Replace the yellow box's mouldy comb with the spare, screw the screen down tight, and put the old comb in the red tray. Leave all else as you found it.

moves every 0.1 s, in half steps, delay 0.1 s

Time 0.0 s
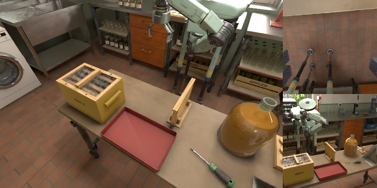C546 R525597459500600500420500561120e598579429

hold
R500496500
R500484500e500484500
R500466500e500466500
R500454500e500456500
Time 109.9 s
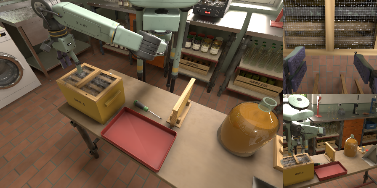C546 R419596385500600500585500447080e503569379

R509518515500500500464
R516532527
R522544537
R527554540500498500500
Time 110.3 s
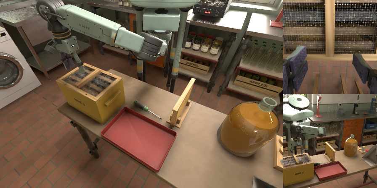C546 R420599387500600500585500447076e505570377

R525560538
R518558531e517528485
R513550519e511528487
R505538508
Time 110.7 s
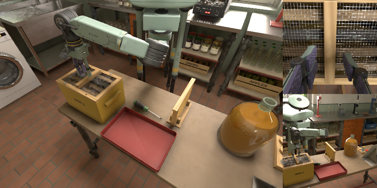C546 R426613397500600500585500447044e510575374

R502528502
R500518500
R500508500
R500504500
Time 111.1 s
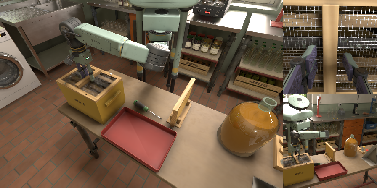C546 R427619398500600500585500447044e511578373

hold
hold
R500498500500500500468
hold
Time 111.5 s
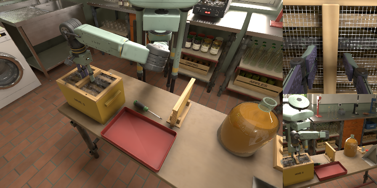C546 R427620398500600500585500447044e511578373

R500500500
hold
hold
hold
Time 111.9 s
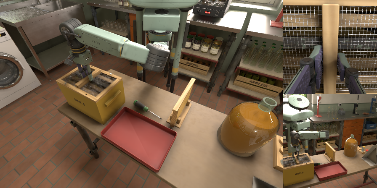C546 R427620398500600500585500447022e511578373

hold
hold
hold
hold
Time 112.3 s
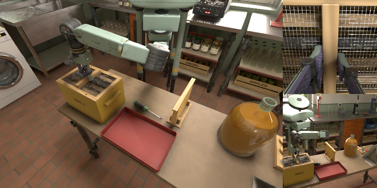C546 R427620398500600500585500447021e511578373

R500496500
R500492500
R500484500
R500480500
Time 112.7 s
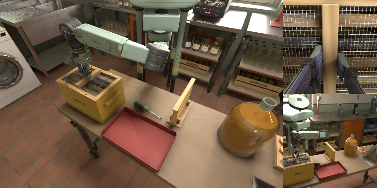C546 R427619398500600500585500447021e511578373

R500480500
R500482500
R500488500
hold
